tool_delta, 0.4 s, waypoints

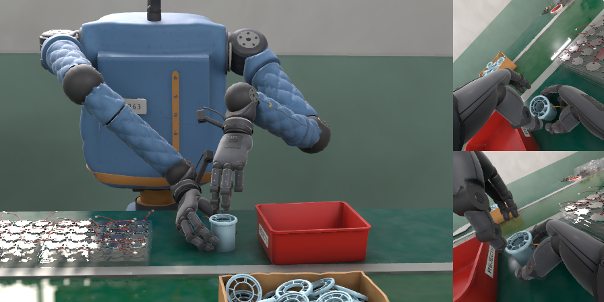R -6 524 1388, 73 53 -43, -51 0 -86, 67, tips 17 5 124, 27 89 125, 6 89 125, -13 40 67. L 2 439 1383, 0 100 0, 16 0 99, 72, tips 17 -2 124, 28 -91 125, 6 -92 125, -13 -40 67. Camera 549, 0 24 97, 100 -1 0

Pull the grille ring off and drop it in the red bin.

R499500504500500500501t500499500i500500500m500500500r500500501 L500500503500500500501t500500500i500500500m500501500r500500500
